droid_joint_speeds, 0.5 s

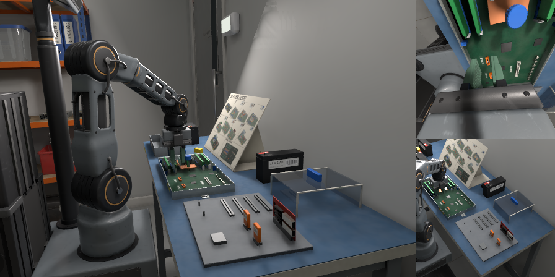R joints -44 -4 124 0 60 134, 291 225 77, 0 0 -100, 100 1 0, 23. Torso joints 402. Base. Camera 152 -783 362, 24 95 -21, 97 -25 -3

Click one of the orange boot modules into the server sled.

[0.74, -0.26, 0.23, -0.01, 0.03, -0.72, 0.75, 0.000, 0.000, 0.000, 0.000]
